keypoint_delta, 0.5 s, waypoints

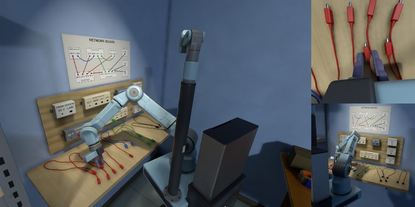R -271 621 631, 36 90 -22, -53 0 -85, 19. Base. Camera 1496, 2 36 93, 100 -6 0

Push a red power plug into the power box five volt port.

R500504500490501484510501516 B500500500
